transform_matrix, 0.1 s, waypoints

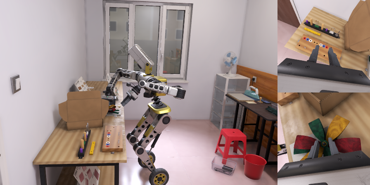R 427 -155 66, 31 58 -75, 88 -47 0, 31. L 394 413 282, 70 -2 -71, -3 -100 -1, 31. Base. Camera 790 1947 800, -31 -91 -26, -95 31 3
right matrix: 0.353 0.883 0.310 0.427 0.667 -0.470 0.579 -0.155 0.656 0.002 -0.754 0.066; gripper: 0.031
left matrix: 0.710 -0.033 0.703 0.394 -0.028 -0.999 -0.019 0.413 0.703 -0.006 -0.711 0.282; gripper: 0.031
base: 0.000 0.000 0.000

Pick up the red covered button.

right matrix: 0.354 0.883 0.308 0.428 0.667 -0.470 0.578 -0.155 0.655 0.001 -0.755 0.089
left matrix: 0.715 -0.033 0.699 0.393 -0.031 -0.999 -0.016 0.413 0.699 -0.010 -0.715 0.281
